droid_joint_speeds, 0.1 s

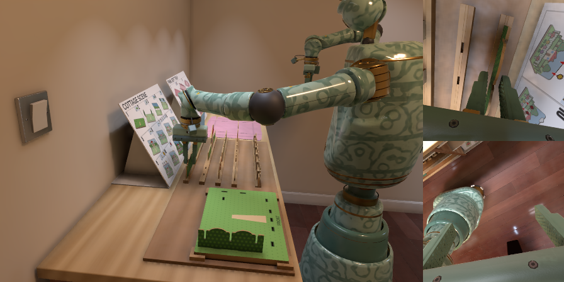R joints 31 121 -19 138 -92 89 -173, 283 -384 231, -1 0 -100, 0 -100 0, 110. L joints 82 44 -80 72 112 -103 -14, 573 336 58, 0 0 -100, 96 29 0, 17. Torso joints 317. Base. Camera 143 1210 461, 35 -88 -32, -92 -39 3

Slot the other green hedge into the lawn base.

[0.00, 0.00, 0.00, 0.00, 0.00, 0.00, 0.00, 0.00, 0.00, 0.01, 0.00, 0.00, 0.01, -0.01, 0.00, 1.00, 0.000, 0.000, 0.000, 0.00]
